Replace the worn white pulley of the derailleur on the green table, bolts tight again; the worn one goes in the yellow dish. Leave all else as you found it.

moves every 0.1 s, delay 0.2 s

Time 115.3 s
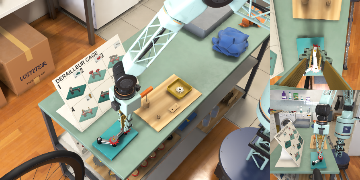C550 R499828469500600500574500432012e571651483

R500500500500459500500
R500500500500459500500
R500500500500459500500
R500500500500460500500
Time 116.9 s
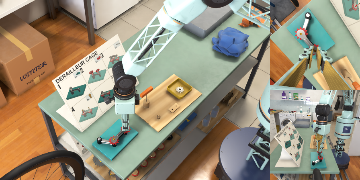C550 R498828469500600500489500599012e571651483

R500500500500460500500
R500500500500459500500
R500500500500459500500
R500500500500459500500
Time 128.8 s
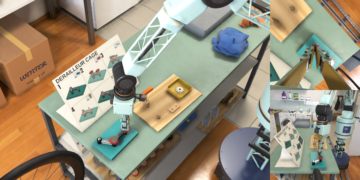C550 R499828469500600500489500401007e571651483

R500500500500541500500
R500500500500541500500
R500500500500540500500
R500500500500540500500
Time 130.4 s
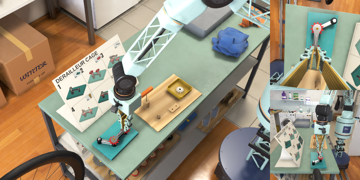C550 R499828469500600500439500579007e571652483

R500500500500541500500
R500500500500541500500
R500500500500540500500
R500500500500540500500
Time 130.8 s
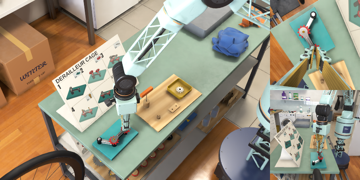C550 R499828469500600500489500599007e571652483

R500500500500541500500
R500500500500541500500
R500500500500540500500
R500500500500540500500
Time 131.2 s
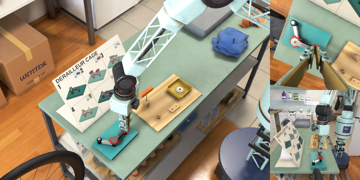C550 R499828469500600500556500583007e571652483

R500500500500541500500
R500500500500541500500
R500500500500541500500
R500500500500541500500
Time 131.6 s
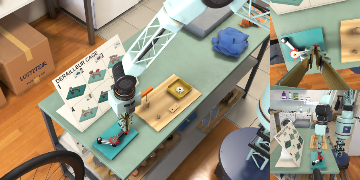C550 R499828469500600500591500542007e571652483

R500500500500540500500
R500500500500540500500
R500500500500540500500
R500500500500541500500
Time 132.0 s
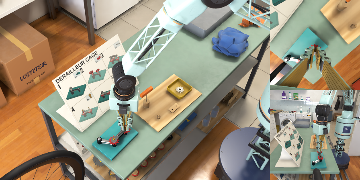C550 R498828469500600500596500473007e571652483

R500500500500541500500
R500500500500540500500
R500500500500529500500
R500500500500513500510
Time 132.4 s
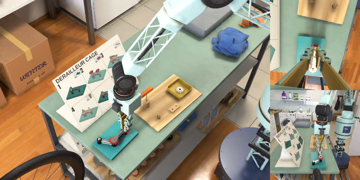C550 R498828469500600500568500427007e571652483

R500500500500503500505
hold
hold
R500500500
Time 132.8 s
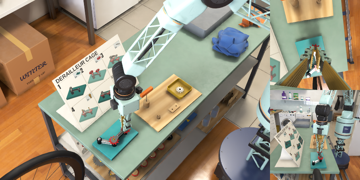C550 R498828469500600500546500411008e571652483

R500500500500489500500
R500500500500472500500
R500500500500462500500
R500499500500459500500
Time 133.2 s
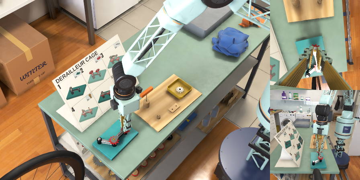C550 R498828469500600500552500414012e571652483

R500499500500459500500
R500500500500459500500
R500501500500459500500
R500500500500459500500
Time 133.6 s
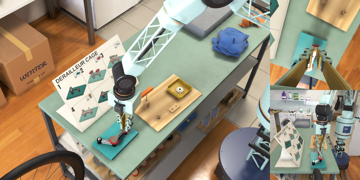C550 R498828469500600500591500459012e571652483

R500500500500460500500
R500500500500460500500
R500500500500460500500
R500500500500459500500
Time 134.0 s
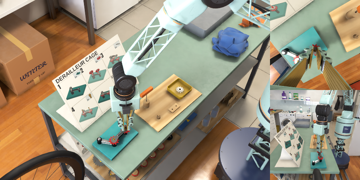C550 R499828469500600500596500528012e571652483

R500500500500459500500
R500500500500459500500
R500500500500460500500
R500499500500460500500
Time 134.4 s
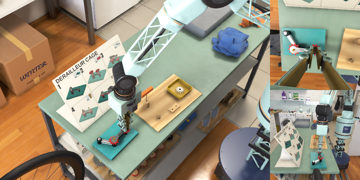C550 R499828469500600500568500574012e571652483

R499500500500459500500
R500500500500459500500
R500500500500460500500
R500500500500460500500
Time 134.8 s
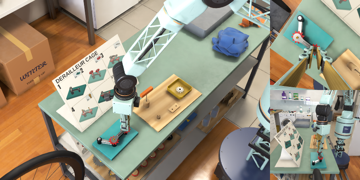C550 R498828469500600500511500599012e571651483

R500500500500459500500
R500500500500459500500
R500499500500460500500
R500500500500460500500
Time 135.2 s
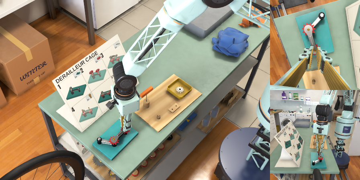C550 R499828469500600500451500587012e571651483

R500500500500460500500
R500500500500459500500
R500500500500459500500
R500500500500460500500
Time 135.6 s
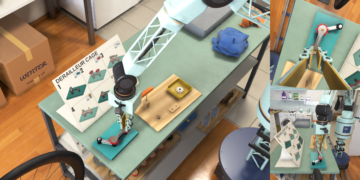C550 R499828469500600500406500535012e571651483

R500500500500460500500
R500500500500459500500
R500500500500459500500
R500500500500460500500
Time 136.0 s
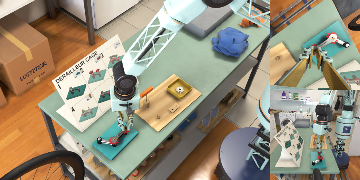C550 R499828469500600500403500474012e571651483

R500500500500460500500
R500500500500459500500
R500500500500459500500
R500500500500460500500
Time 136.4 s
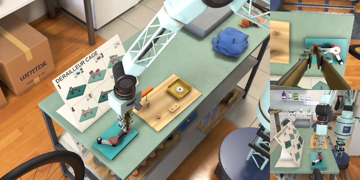C550 R499828469500600500437500422012e571651483

R500500500500465500500
R500500500500480500500
hold
hold
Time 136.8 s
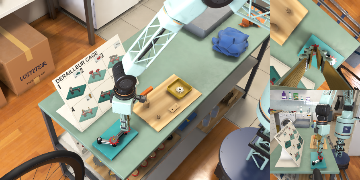C550 R499828469500600500484500401012e571651483

R500500500500500500488
R500500500500500500500
hold
hold
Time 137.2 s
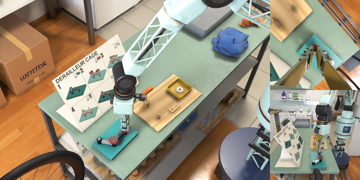C550 R499828469500600500489500401011e571651483

hold
hold
R500500500500518500500
R500500500500535500500
R500500500500541500500
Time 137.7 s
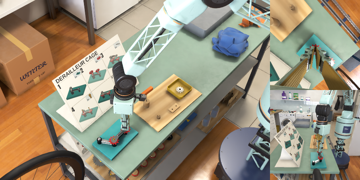C550 R499828469500600500486500401006e571651483

R500500500500540500500
R500500500500540500500
R500500500500541500500
R500500500500541500500
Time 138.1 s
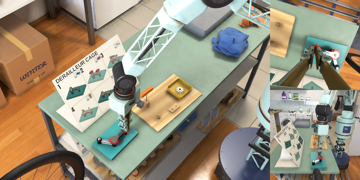C550 R499828469500600500431500428006e571651483

R500500500500540500500
R500500500500540500500
R500500500500541500500
R500500500500541500500
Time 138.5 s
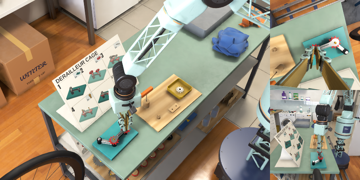C550 R499828469500600500403500474006e571651483

R500500500500540500500
R500500500500540500500
R500500500500540500500
R500500500500541500500
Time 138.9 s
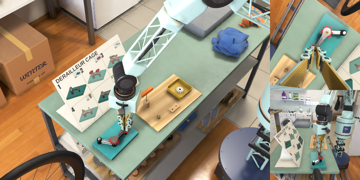C550 R499828469500600500410500543006e571651483

R500500500500541500500
R500500500500541500500
R500500500499540500500
R500500500499540500500
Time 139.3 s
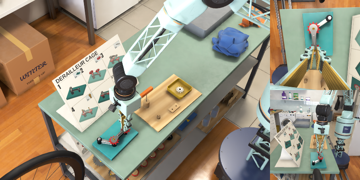C550 R499828469500600501452499588006e571651482

R500500500500541500500
R500500500501541500500
R500500500500540500500
R500500500499540500500
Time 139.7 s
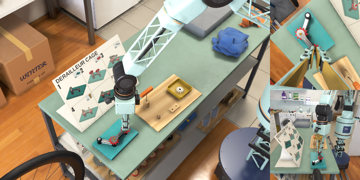C550 R499828469500600500505500600006e571651483

R500500500499541500500
R500500500500541500500
R500500500500540500500
R500500500500540500500
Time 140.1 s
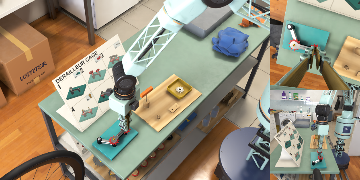C550 R499828469500600500562500578006e571652483

R500500500500541500500
R500500500500541500500
R500500500500541500500
R500500500500540500500
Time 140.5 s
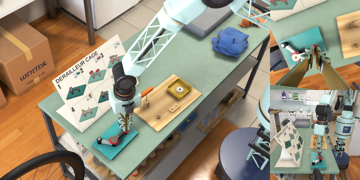C550 R499828469500600500596500527006e571652483

R500500500500540500500
R500500500500541501500
R500500500500541501500
R500500500500540500500
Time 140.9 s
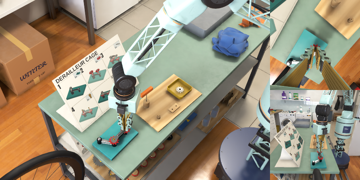C550 R498828469500600500591500458006e571652483

R500500500499540499500
R500500500500530500500
R500500500500513501510
R500500500500502500506
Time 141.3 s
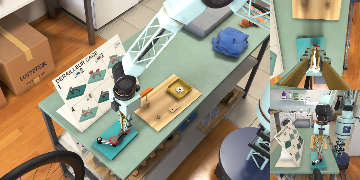C550 R498828469501600500551499414006e571652483

hold
hold
hold
hold
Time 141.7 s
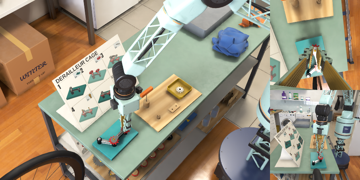C550 R498828469500600500546499411012e571652483

R500489500500500500540
R501476502500498500540
R505463508500490500540
R509459516500481500540
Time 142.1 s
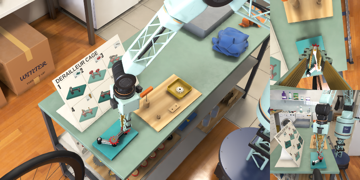C550 R499823470500600500547500412021e573648483

R513465523500472500540
R517477528500466499540
R517490529501463499540
R517495530501463499500
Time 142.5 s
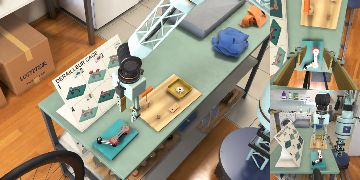C550 R503809477499600499573501432071e581638488

R517498530501463499500
R518500530501464498500
R517500529501464499500
R517500529501464499500
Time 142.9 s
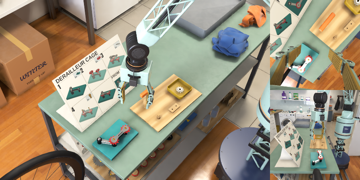C550 R512807491499600499599501489104e586631498

R517501529501465499500
R516501528501466499500
R515500526501468499500
R514500523501471499500
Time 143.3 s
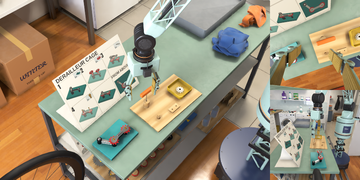C550 R518808502499600499593501536104e588628504

R510502517501480499500
R506503510501489499500
R502504504501495499500
R500504501
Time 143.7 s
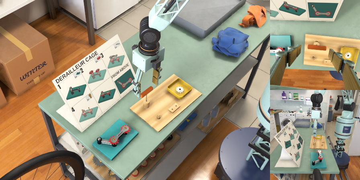C550 R524808511499600499573501569104e590626510

hold
hold
hold
R500504502499500499500
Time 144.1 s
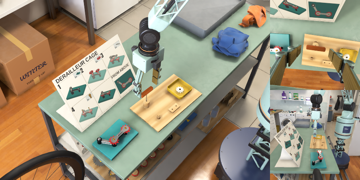C550 R524809512500600500572500570104e589627510

R500510504498500499500
R499517504498500499500
R500520501
R501517500
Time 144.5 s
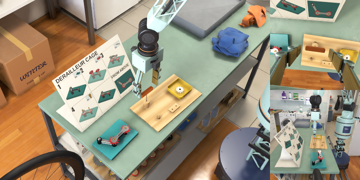C550 R524812513501600498572500570104e588628511

R501510500500501500500
hold
hold
R500500500
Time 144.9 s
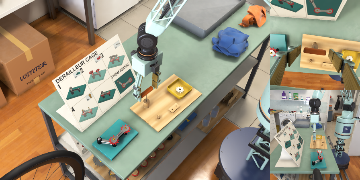C550 R524818513502600497572500569104e584633512

R500500500500500500460
R500500500500500500460
R500500500500500500460
R500500500500500500460
R500500500500500500470
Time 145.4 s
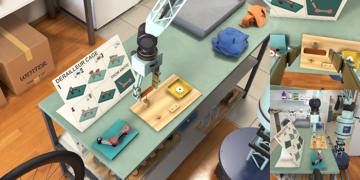C550 R524818513502600497572500569102e584633512

R500500500
hold
hold
hold
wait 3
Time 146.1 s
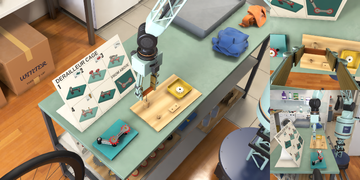C550 R524818513502600497572500569078e584633512

R501496499501500501500
R502489498502500502500
R502479498
R500471498502498501500
R497466495501489500500
R495465491500479499500
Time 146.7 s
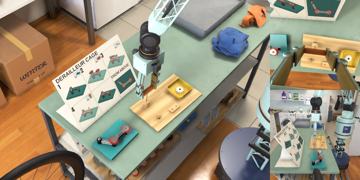C550 R524813512500600499572501569078e587629511

R493474489500471499500
R491487487500466499500
R491496485500463499500
R491498485500463500500
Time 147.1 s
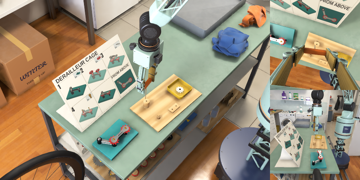C550 R523799509499600500550500587078e595621508

R492499485499464500500
R491500486499464500500
R491501486499464500500
R492500485499464501500
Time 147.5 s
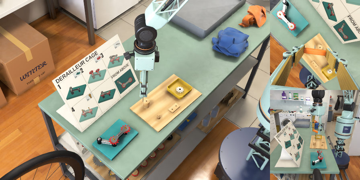C550 R518798502501600500488500599078e593623503

R491500485499464501500
R491499486500464501500
R492500486500464501500
R492500485500464501500
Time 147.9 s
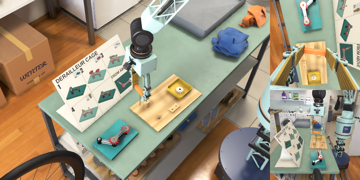C550 R514798496500600500437500578078e591625500

R491500485499464501500
R491501486499464500500
R492500486499464500500
R492500485500464500500
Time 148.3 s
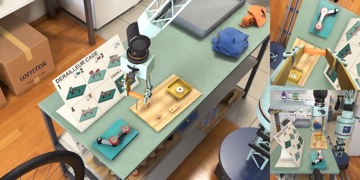C550 R511798490500600500408500540078e590626497

R492500485500464501500
R491500486500464501500
R491499486499464501500
R492500485499464500500
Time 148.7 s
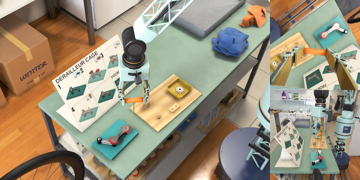C550 R507798483500600500402500478078e588629492

R492501486500464500500
R491501486500464501500
R491501485499464501500
R491501485499464501500
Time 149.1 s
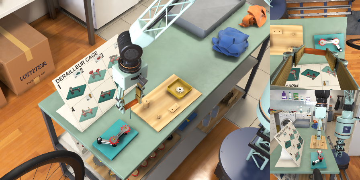C550 R504798478500600500424500435078e586631490

R493502487500467500500
R494503489500472500500
R495505493499481501500
R498507496499490501500
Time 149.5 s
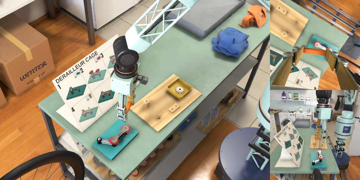C550 R500799471500600500469500405078e585634486

R499505498
R500503499500499500500
hold
hold
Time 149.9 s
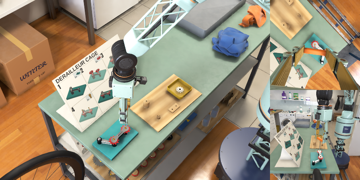C550 R498801469500600500488500401078e583636485

hold
R500501500
hold
R500502500500500499500
R500502500
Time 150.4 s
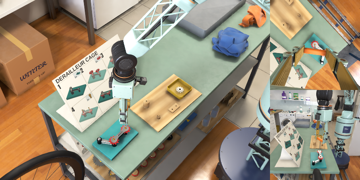C550 R499802469500600500488500401078e583636485

R500503500
R500504500
R500504500
R500504500
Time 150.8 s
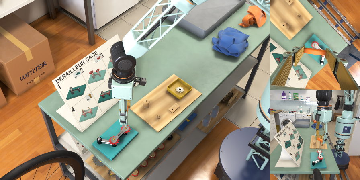C550 R499803469501600500488500401078e582637485

hold
hold
R500503500500517499500
R500503500500535500500
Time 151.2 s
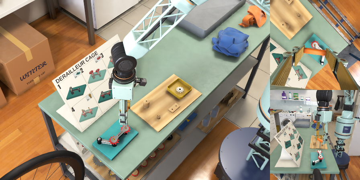C550 R498803469500600500488500401078e582637485

R500503500500541500500
R500503500500541500500
R500501500500540499500
R500501500500540500500
